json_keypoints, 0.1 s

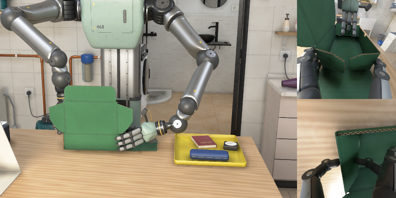R 502 -114 41, -1 13 -99, -2 99 13, 34, tips 0 -25 129, 23 101 131, 0 27 130, -23 103 129. L 502 98 37, 1 -96 -26, -100 -1 1, 126, tips 0 81 142, 23 -78 144, 0 -78 145, -23 -76 146. Base. Camera 2025 313 595, -97 -7 -25, -7 100 1
{"right": {"points": [502.8, -128.9, 159.6, 502.5, -140.7, 37.1, 501.2, -86.9, 44.0], "thumb": [0.0, -24.6, 128.9], "index": [23.0, 100.9, 130.7], "middle": [0.0, 27.4, 130.3], "ring": [-23.0, 102.7, 129.1]}, "left": {"points": [500.5, 213.5, 68.7, 428.6, 96.8, 37.9, 574.7, 98.8, 35.8], "thumb": [0.0, 81.4, 142.3], "index": [23.0, -78.2, 144.1], "middle": [0.0, -77.6, 145.1], "ring": [-23.0, -76.2, 145.7]}, "base": [0.0, 0.0, 0.000]}

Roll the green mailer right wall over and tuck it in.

{"right": {"points": [501.3, -121.3, 154.6, 502.3, -141.2, 33.7, 501.0, -92.1, 35.6], "thumb": [0.0, -24.7, 127.9], "index": [23.0, 99.9, 131.7], "middle": [0.0, 22.0, 128.6], "ring": [-23.0, 99.7, 131.1]}, "left": {"points": [500.5, 213.9, 67.8, 429.4, 96.9, 36.4, 575.4, 99.7, 35.1], "thumb": [0.0, 74.4, 145.7], "index": [23.0, -74.5, 145.7], "middle": [0.0, -77.1, 145.3], "ring": [-23.0, -76.3, 145.6]}, "base": [0.1, 0.0, 0.000]}
